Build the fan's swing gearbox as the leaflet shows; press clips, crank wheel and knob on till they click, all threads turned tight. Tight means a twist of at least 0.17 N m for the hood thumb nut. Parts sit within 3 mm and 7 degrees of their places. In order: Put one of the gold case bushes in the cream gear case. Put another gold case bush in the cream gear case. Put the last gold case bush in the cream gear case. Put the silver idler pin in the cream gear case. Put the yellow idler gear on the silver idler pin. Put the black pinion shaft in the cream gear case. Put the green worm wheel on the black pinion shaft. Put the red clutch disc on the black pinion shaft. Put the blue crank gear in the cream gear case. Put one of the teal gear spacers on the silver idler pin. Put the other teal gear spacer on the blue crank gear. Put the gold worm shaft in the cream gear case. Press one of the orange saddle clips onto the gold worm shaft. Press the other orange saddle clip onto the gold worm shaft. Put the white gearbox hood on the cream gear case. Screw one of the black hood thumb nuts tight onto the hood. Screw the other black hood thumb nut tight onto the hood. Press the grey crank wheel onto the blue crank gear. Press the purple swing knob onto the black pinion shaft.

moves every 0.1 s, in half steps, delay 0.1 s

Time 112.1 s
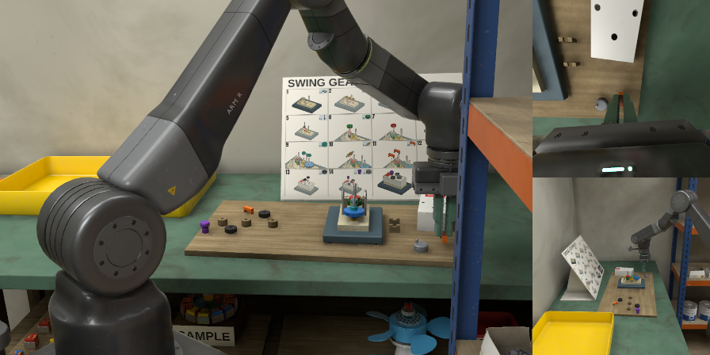C517 R571603506500600500600500492006e503490470

R438466571493506502500
R434468572494506500500
R432468573492506500500
R433466574491506501500
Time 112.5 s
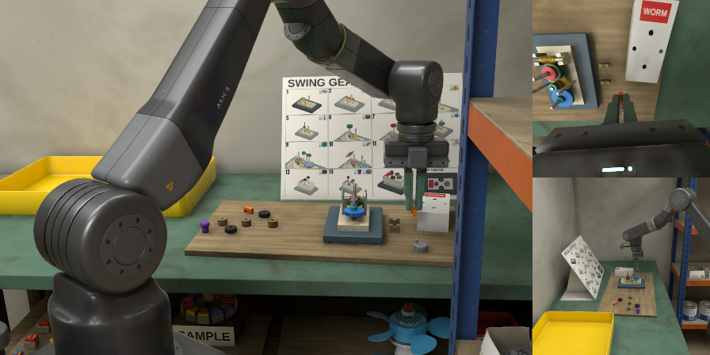C517 R557596521499600494599500488006e494488477

R438468571493504502500
R445474563496504501500
R454484549496504501500
R466498536496502501500
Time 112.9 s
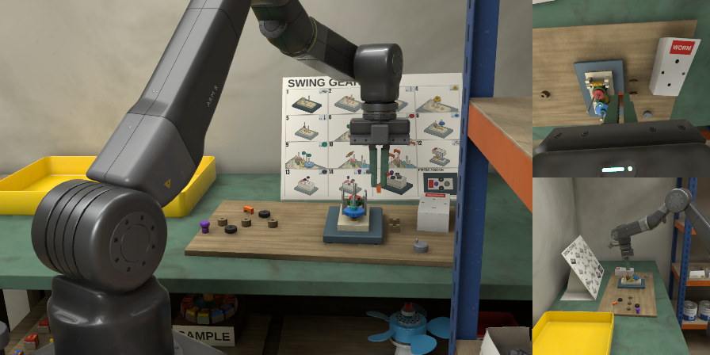C517 R545590536498599489599500484006e487490484

R481512521
R491518508
R498512499
R499506498
